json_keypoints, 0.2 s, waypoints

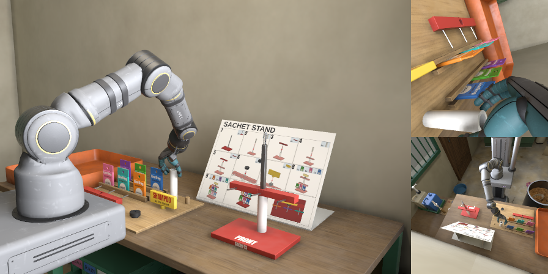R 597 161 103, 40 1 -92, -2 100 0, 45, tips 13 10 105, 18 68 106, 4 68 106. Base. Camera -361 -738 481, 77 61 -19, 62 -78 1
{"arm": {"points": [548.3, 159.6, 212.7, 597.5, 128.0, 102.9, 595.8, 193.2, 102.8], "thumb": [13.0, 10.5, 104.8], "index": [17.8, 68.3, 105.7], "middle": [3.8, 68.2, 105.6]}, "base": [0.0, 0.0, 0.000]}

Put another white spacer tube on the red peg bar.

{"arm": {"points": [548.8, 159.1, 211.8, 598.1, 133.2, 102.2, 597.0, 187.0, 102.2], "thumb": [13.0, 16.5, 104.8], "index": [17.8, 63.3, 105.7], "middle": [3.8, 61.7, 105.6]}, "base": [0.0, -0.8, -0.001]}
